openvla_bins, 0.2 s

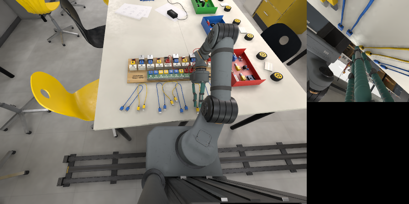R 275 19 732, -3 100 5, 0 -5 100, 25. Base. Head 0 63. Camera 698, 0 -45 -89

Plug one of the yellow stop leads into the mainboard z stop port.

128 134 132 128 128 128 49 128 128 128 128 128
